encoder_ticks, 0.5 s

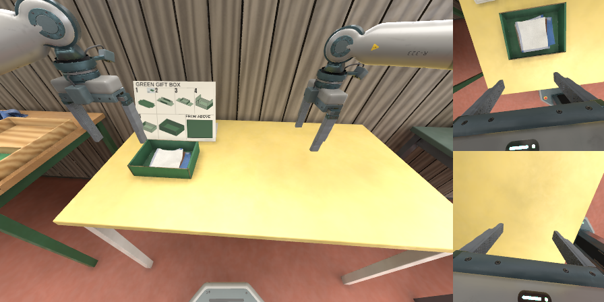R joints 126 46 -115 104 -66 87 -37, 569 -279 201, 0 -1 -100, -100 0 0, 128. L joints 113 57 -86 113 111 -106 56, 502 317 240, 0 0 -100, -6 -100 0, 128. Torso joints 555. Base. Head 0 41. Camera 138 0 508, 75 0 -66, 0 -100 0
3485,2569,739,3237,1296,3034,1622,128,3335,2693,1071,3334,3315,844,2690,128,555,0,0,2048,2047,2519

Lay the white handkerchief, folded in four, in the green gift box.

3488,2571,738,3241,1299,3035,1624,128,3340,2693,1071,3337,3323,839,2693,128,555,0,0,2048,2045,2519
